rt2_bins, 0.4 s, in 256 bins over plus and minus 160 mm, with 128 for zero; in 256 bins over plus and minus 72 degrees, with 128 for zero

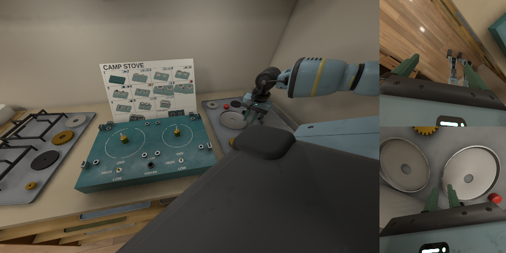R 315 -570 50, 1 2 -100, 97 24 1, 23. L 369 329 244, 0 0 -100, 0 -100 0, 110. Base. Head -41 46. Camera 156 -52 474, 53 -45 -72, -65 -76 0

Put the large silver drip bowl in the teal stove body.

0 128 128 108 127 129 128 202 128 128 128 128 128 128 0 128 128 128 128 128
